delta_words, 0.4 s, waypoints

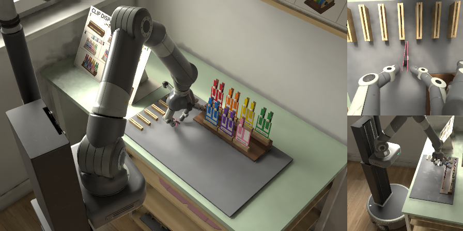R 16 1323 1347, -8 99 12, 78 -1 63, 23, tips 0 -24 176, 30 125 157, 0 22 178, -30 125 157. Base. Camera 1361, 0 69 72, 100 0 0

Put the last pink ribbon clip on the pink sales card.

R right 1 down 5 tipaway 0 close 1t500501500i500500500m500500500r500500500 B500500500
